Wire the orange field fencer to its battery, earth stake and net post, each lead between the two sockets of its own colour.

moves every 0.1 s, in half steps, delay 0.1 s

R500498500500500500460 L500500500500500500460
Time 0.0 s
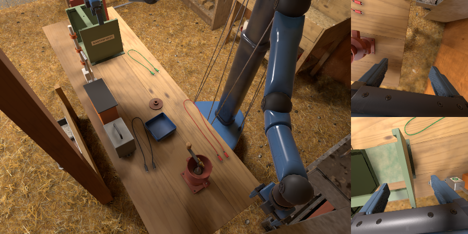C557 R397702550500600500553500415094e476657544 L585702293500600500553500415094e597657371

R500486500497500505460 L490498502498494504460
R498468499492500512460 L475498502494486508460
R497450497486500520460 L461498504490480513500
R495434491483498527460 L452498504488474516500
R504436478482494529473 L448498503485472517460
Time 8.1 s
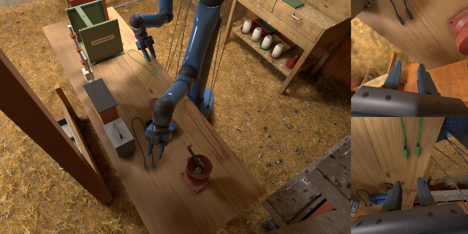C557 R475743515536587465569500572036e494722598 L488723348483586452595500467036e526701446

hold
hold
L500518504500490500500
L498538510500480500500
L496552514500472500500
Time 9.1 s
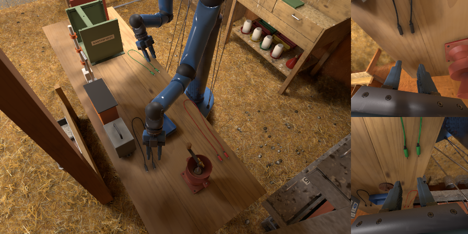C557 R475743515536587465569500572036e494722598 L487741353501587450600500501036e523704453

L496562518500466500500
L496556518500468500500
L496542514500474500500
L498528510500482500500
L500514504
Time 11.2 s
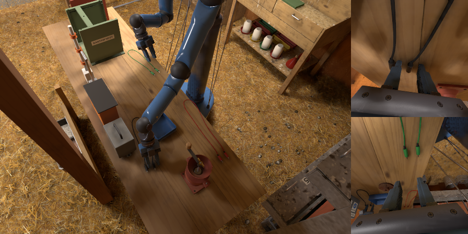C557 R476743516536587465569500572036e495722599 L486772358518586453593500535036e516700450

hold
hold
hold
hold
hold
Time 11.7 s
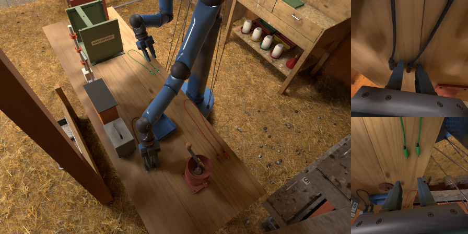C557 R476743516536587465569500572036e494722599 L485772358518587453593500535022e516700450

hold
hold
L501492498
L501468498
L497442505500506500500
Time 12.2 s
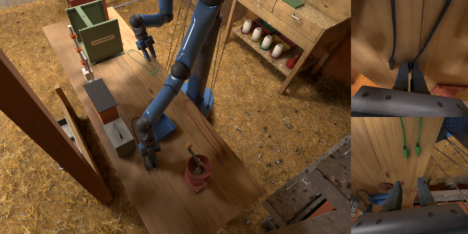C557 R475743515536587465569500572036e494722599 L486771358518587454593500535012e516700451

L496428518500516500500
L493436530500524500500
L490462535500532500500
L490482537499536497500
L489490539498534499500
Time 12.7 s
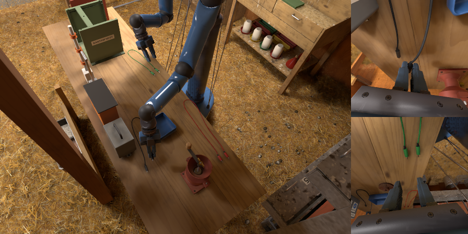C557 R476743516536587465569500572036e494722599 L484757364507587451599500515012e522708459

L488492541500534500500
R500500500 L488492541502536501500
L486492540502536501500
L485494542500534500500
L483496541500534500500
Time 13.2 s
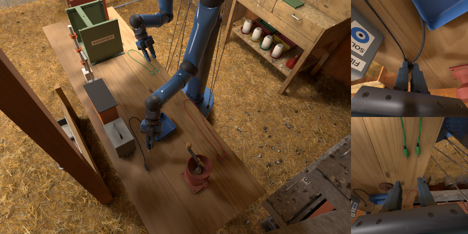C557 R475743515536587465569500572036e494722598 L480754377489587451598500478012e529715472

L481498542500536500500
L479496541500536500500
L479496541500534500500
L477496540500534500500
L475496539502534501500
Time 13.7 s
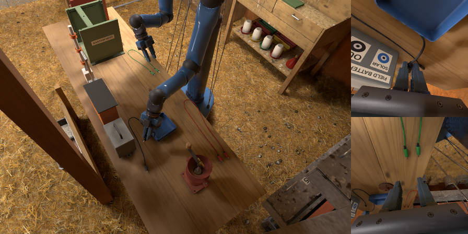C557 R475743515536587465569500572036e494722598 L475753387475587457586500449012e532718478

L475498539502536501500
L475498539500536500500
L476498537500534500500
L479498536500532500500
L481498531500528500500
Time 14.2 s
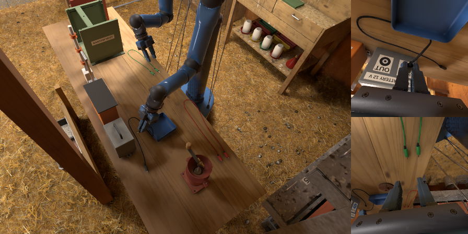C557 R475743515536587465569500572036e494722598 L468753398462587467565500424012e534719481

L488500521502518501500
L493500510502510501500
hold
L500498500
hold
hold
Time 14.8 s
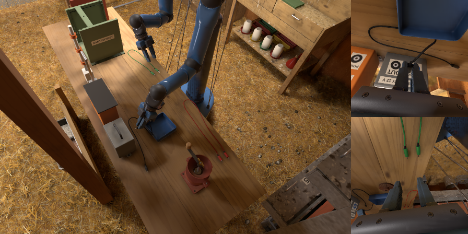C557 R475743515536587465569500572036e494722598 L466753402458587473554500416012e535719482

L488512508
L475526517
L465534524499500502500
L461536522
L464528512
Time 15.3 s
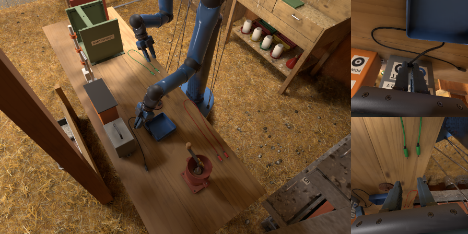C557 R475743515536587465569500572036e494722599 L460759406458587473555500416012e534719484

L471514500
L484504497
hold
hold
hold
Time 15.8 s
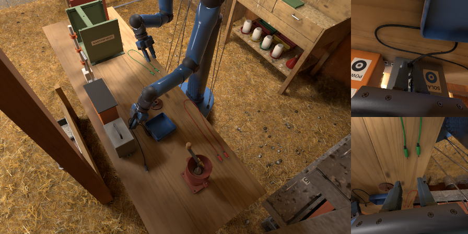C557 R475743515536587465569500572036e494722598 L454762406458586473555500416012e532719482

hold
L495500496
L488500492
L484498491
L485498489
L484498488497500501500
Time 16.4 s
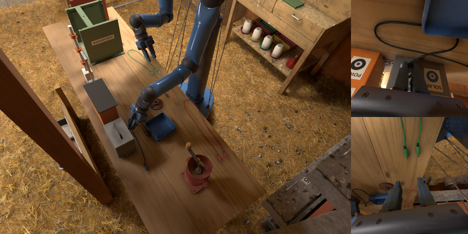C557 R476743515536587465569500572036e494722599 L453762405458587473555501416012e530718480

L480498486
L475500482
L472498480
L475496482
hold
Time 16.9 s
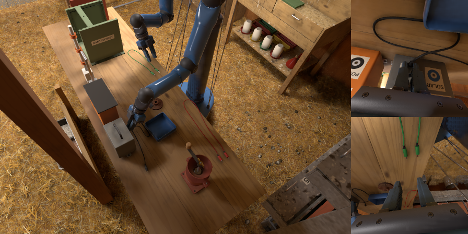C557 R476743516536587465569501572036e495722599 L451762404459588474555500416012e528717478

hold
L489496491
L495496496
L502496501
L505496504
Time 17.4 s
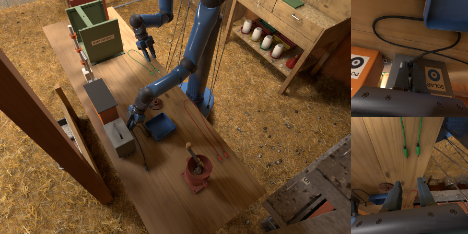C557 R475743515536587465569500572036e494722599 L451762404459587473554500416012e528717479

L505496504
L505496504
hold
hold
L505496504500500500524
hold
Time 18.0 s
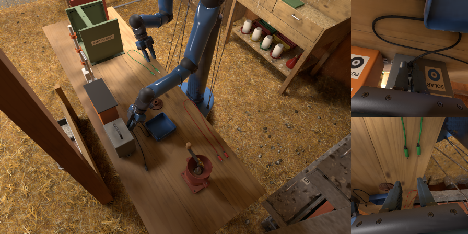C557 R475743515536587465569500572036e494722598 L451762404457586472554500416012e529718480

hold
hold
hold
L502500501
L502498501
L512480508
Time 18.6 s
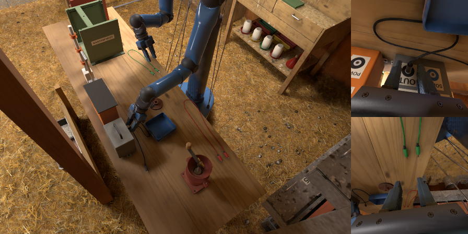C557 R476743516536587465569500572036e495722599 L452761405457586472555500416036e530718481

L524458511500498500500
L542446500500488500500
L554446483500478500500
L552466463501470498500
L547488447501466498500
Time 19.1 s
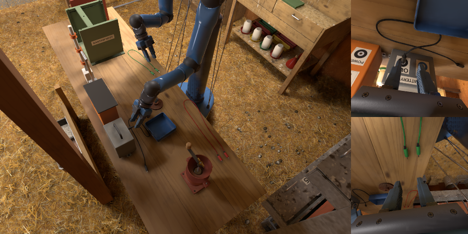C557 R476743516536587465569500572036e494722599 L462750403461586467564500423036e533719482

L544498439500464500500
L544500439500464500500
L541498440500464500500
L538500441501464498500
L531500437499464497500
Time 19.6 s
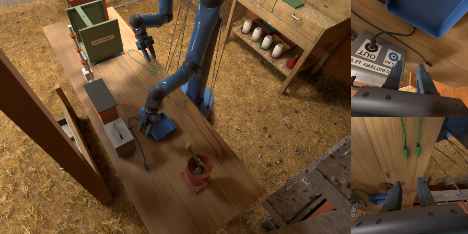C557 R475743515536587465569500572036e494722598 L474749386475587457586500449036e531717476

L524500434498462499500
L514500432500464500500
L503500431500464500500
L496502432500464500500
L493504435500464500500
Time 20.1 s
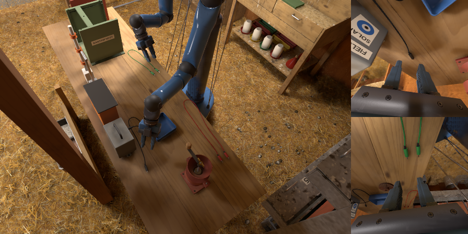C557 R475743515536587465569500572036e494722599 L478750367492587451598500483036e524710462

L489514438500464500500
L488528446500468500500
L493538468500482500500
L498540490500494500500
L500526500
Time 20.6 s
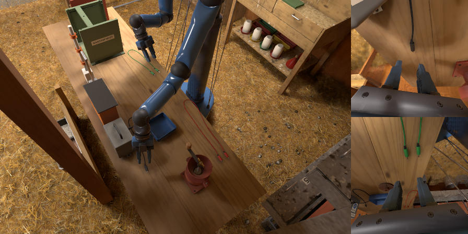C557 R475743515536587465569500572036e494722599 L476755354504587451600500508036e516700451

hold
hold
L499500502
hold
hold
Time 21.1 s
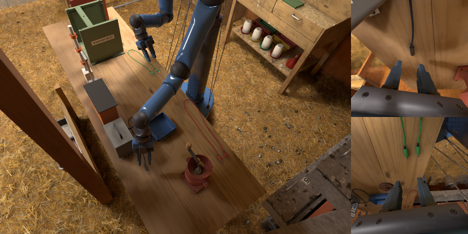C557 R475743515536587465569500572036e494722599 L476759354505587451600500509036e516700450

L501520498
L501542498
L501552498
L501550498
L503540499
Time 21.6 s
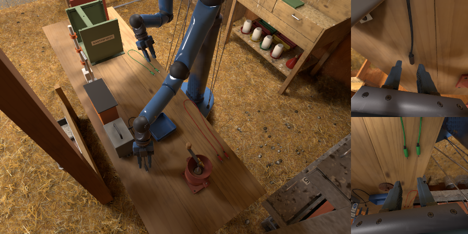C557 R475743515536587465569500572036e494722599 L476769354505587451600500509036e514697448

L500526500
L501512503
hold
L500504500500500500500
hold
hold
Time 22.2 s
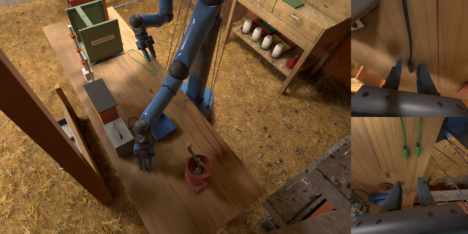C557 R476743516536587465569500572036e494722599 L476772354504587450600500509035e514696447

L500504500500500500465
hold
hold
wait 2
L500504500
L500500500
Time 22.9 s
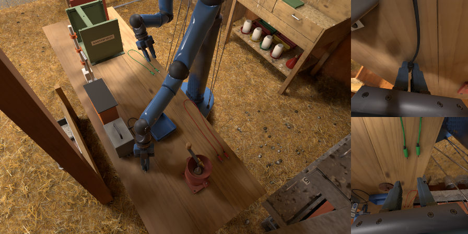C557 R476743516536587465569500572036e494722599 L476772354504586450600500509012e514696447

L500480500
L501454503
L505436518500508500500
L511428534500514500500
L515442553502522501500
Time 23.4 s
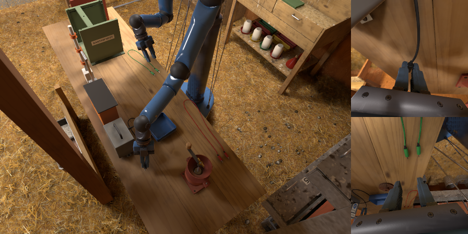C557 R475743515536587465569500572036e494722598 L476762356502587450600500505012e519704454

L516462571503530499500
L510478584501534498500
L497484587500536500500
L484490587500536500500
L472494589500536500500
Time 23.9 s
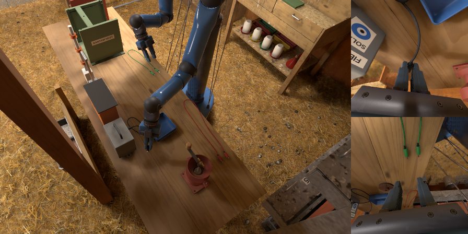C557 R476743515536587465569500572036e494722598 L479754375489587452598500479012e528714470

L462496588500536500500
L454496587500536500500
L449498582502534501500
L445498581502534501500
L446500579502536501500
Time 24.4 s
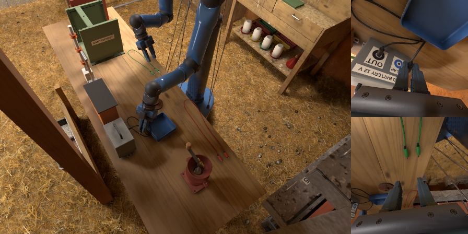C557 R475743515536587465569500572036e494722598 L468752399474587458585500447012e533719483

L446502579502536501500
L445504576500534500500
L446506574499534502500
L456506561499528502500
L469504543500520500500
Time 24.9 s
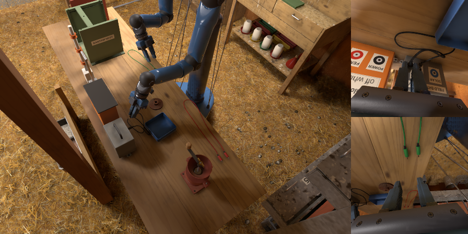C557 R475743515536587465569500572036e494722598 L452753422460587470561500420012e535720490

L482502525500512500500
L494500508
hold
hold
L488510508
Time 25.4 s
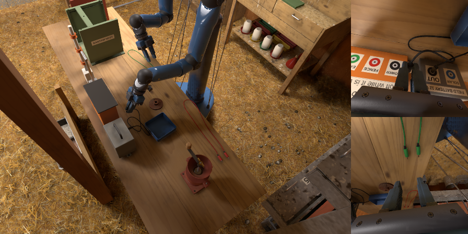C557 R475743515536587465569500572036e494722598 L448754427458587473555500416012e535720491

L475522517
L467530524
L462532524
L466524513
L473512501
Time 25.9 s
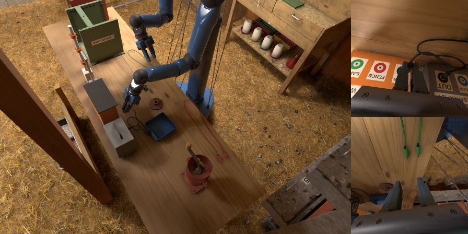C557 R475743515536587465569500572036e494722599 L441760431458587472555500416012e532720491

L484502497
hold
L500500500
hold
hold
hold
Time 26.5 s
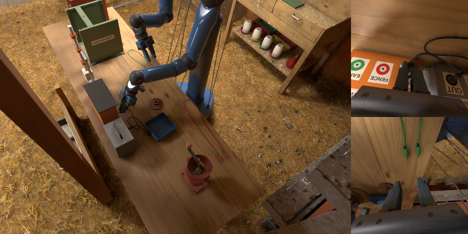C557 R475743515536587465569500572036e494722599 L437761431458587473555500416012e529719489

L500500500
L496500498
L493500497
L487500494
L484500491
L484498491
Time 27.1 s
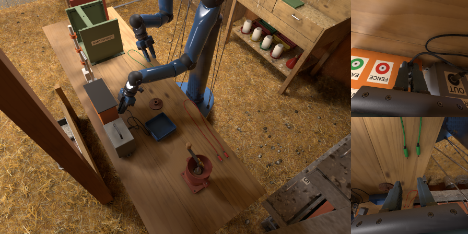C557 R476743515536587465569500572036e494722598 L435762430459587473555500416012e527719488

L482498487
L476498485
L474498484
L478498485
hold
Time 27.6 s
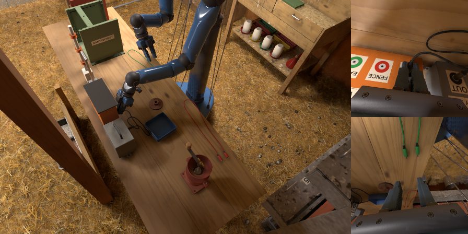C557 R476743516535587465569501572036e495722599 L434762429461588474555500416012e524718486

hold
L487500490
L495500496
L500498500
L505498504
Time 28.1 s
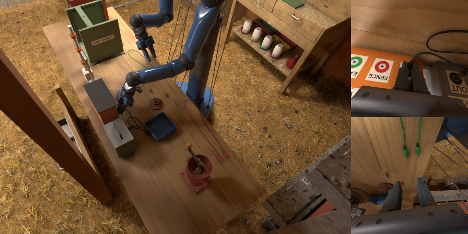C557 R475743515536587465569500572036e494722599 L434762429459587473555500416012e525718487

L505498504
hold
hold
R499518502 L505498504500500500524
R498538504
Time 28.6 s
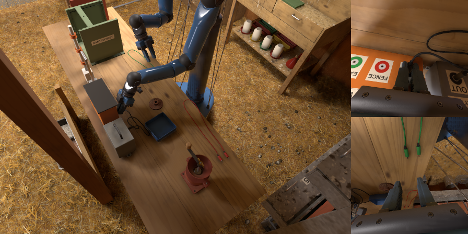C557 R475745515536587465569500572036e495722599 L434762429458586472555500416012e527719488

R498554504
R497560503500498500500
R497550503
R497534503
R497516501
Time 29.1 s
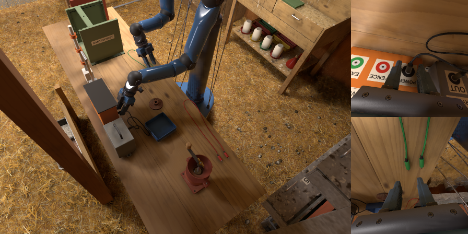C557 R474758516536587466569500573036e497721602 L435761430458587472555500416036e527719488

L502498501
L510480507
L524462511
R500500500 L543450507500494500500
R500500500 L563448498500486500500
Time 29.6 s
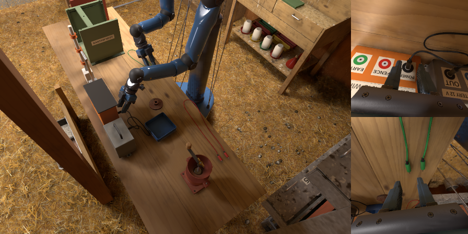C557 R474759516536587466569500573036e497721602 L439756431458587472555500417036e529719489

L576468478500478500500
L583492459500470500500
L584504451500466500500
L585506449500466500500
L585506449501468498500
